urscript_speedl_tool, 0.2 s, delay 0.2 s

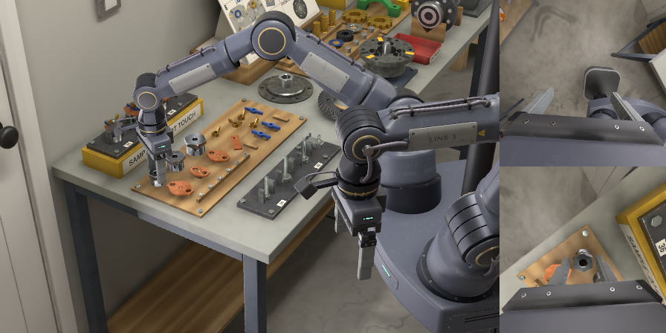R -242 1168 1635, 0 100 0, -46 0 89, 50. L 156 901 1040, 0 100 0, -21 0 98, 110. Base. Camera 1210, -1 58 82, 100 1 0

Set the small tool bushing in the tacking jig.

speedl(in_tool([0.000, 0.000, 0.000, 0.01, -0.01, 0.00]), a=5) # right
rq_move(255) # right
speedl(in_tool([0.000, 0.000, 0.000, 0.00, 0.00, 0.00]), a=5) # left
rq_move(0) # left
set_base([0.000, 0.000, 0.00])
